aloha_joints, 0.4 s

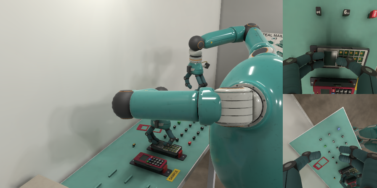R joints 74 91 -60 129 -82 85 85, 343 -300 987, 0 1 -100, -88 47 0, 40, tips 0 -29 129, 12 28 130, -12 28 130. L joints 88 31 -88 103 -100 75 -90, 373 -1 834, 1 0 -100, -100 1 -1, 26, tips 0 22 129, 12 -21 131, -12 -21 130. Torso joints 481. Base. Camera -147 1015 1555, 48 -79 -39, -86 -51 -2
[1.541, 0.543, -1.532, 1.794, -1.747, 1.305, -1.563, 0.20, 0.000, 0.022, 0.129, 0.012, -0.021, 0.131, -0.012, -0.021, 0.130, 1.287, 1.585, -1.043, 2.251, -1.424, 1.479, 1.477, 0.32, 0.000, -0.029, 0.129, 0.012, 0.028, 0.130, -0.012, 0.028, 0.130, 0.481, 0.000, 0.000, 0.000]

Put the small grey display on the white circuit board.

[1.541, 0.543, -1.532, 1.794, -1.747, 1.305, -1.563, 0.25, 0.000, 0.026, 0.129, 0.012, -0.024, 0.131, -0.012, -0.023, 0.130, 1.287, 1.585, -1.043, 2.251, -1.424, 1.479, 1.477, 0.32, 0.000, -0.029, 0.129, 0.012, 0.028, 0.131, -0.012, 0.028, 0.131, 0.481, 0.000, 0.000, 0.000]
